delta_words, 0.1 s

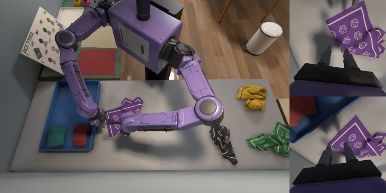R -251 877 239, 14 99 -6, 32 1 95, 40. L -118 877 200, -20 98 8, 33 -1 94, 40. Base. Camera 1757, -1 91 42, 100 1 0

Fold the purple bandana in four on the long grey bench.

R left 6 up 1 away 20 cw 11 tipright 1 L left 16 up 1 near 4 tipnear 1 cw 11 tipright 1 B500500500
